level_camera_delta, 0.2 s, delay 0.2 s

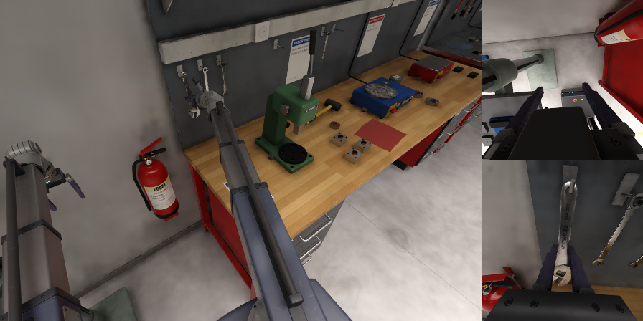R -230 553 958, -53 37 76, 82 0 58, 22. L -624 702 495, 0 100 0, 81 0 58, 80. Camera 1778, 0 71 71, 100 0 0

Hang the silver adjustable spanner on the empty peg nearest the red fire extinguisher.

R487507518497500498498 L500500500
